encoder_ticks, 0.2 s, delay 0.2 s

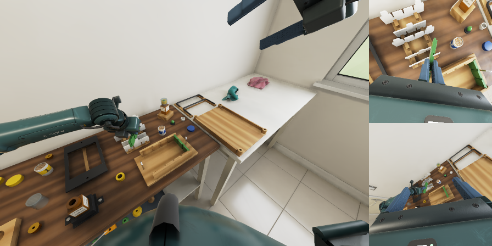R joints 93 57 -33 123 -87 89 60, 402 -177 479, 69 50 -52, 32 -86 -40, 110. L joints 82 48 -87 114 -123 75 64, 513 170 122, 50 -5 -87, -10 -100 0, 8. Torso joints 365. Base. Camera 113 -9 501, 75 -8 -66, -11 -99 0
3103,2693,1670,3446,1053,3058,2736,110,2980,2594,1053,3348,648,2903,2779,8,365,0,0,2048

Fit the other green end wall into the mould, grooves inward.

3105,2692,1670,3444,1053,3059,2736,110,2980,2493,1041,3434,601,3105,3120,0,364,0,0,2048
